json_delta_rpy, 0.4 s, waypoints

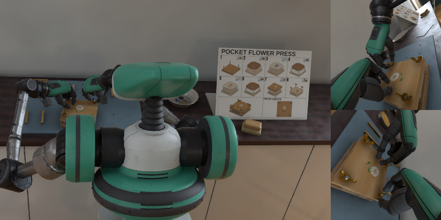R 601 142 71, 38 -15 -91, 36 93 0, 8, tips 15 30 124, 16 63 125, 7 43 73, -10 39 64, -21 39 58. L 566 234 72, 23 -33 -91, -48 78 -41, 0, tips 15 -36 125, 16 -58 126, 6 -43 75, -10 -40 66, -21 -39 60. Base. Camera -917 218 1184, 78 -19 -60, -15 -98 12

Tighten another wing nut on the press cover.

{"right": {"position": {"x": 1.8, "y": 0.2, "z": 19.8}, "rotation": {"roll": 0.1, "pitch": 0.6, "yaw": 2.1}, "grip": 0.17, "thumb": {"thumb_x": 0.8, "thumb_y": -5.3, "thumb_z": 0.0}, "index": {"index_x": -0.9, "index_y": 6.2, "index_z": 0.0}, "middle": {"middle_x": 0.0, "middle_y": 0.0, "middle_z": 1.0}, "ring": {"ring_x": 0.0, "ring_y": 0.2, "ring_z": 1.4}, "little": {"little_x": -0.1, "little_y": 0.0, "little_z": 1.5}}, "left": {"position": {"x": 0.8, "y": -0.6, "z": -10.8}, "rotation": {"roll": 0.1, "pitch": 0.5, "yaw": -0.2}, "grip": 0.16, "thumb": {"thumb_x": -0.5, "thumb_y": 16.4, "thumb_z": 2.4}, "index": {"index_x": 0.0, "index_y": -0.3, "index_z": 0.1}, "middle": {"middle_x": 0.0, "middle_y": 0.0, "middle_z": 0.1}, "ring": {"ring_x": -0.1, "ring_y": -0.2, "ring_z": -0.5}, "little": {"little_x": 0.2, "little_y": 0.0, "little_z": 0.1}}}
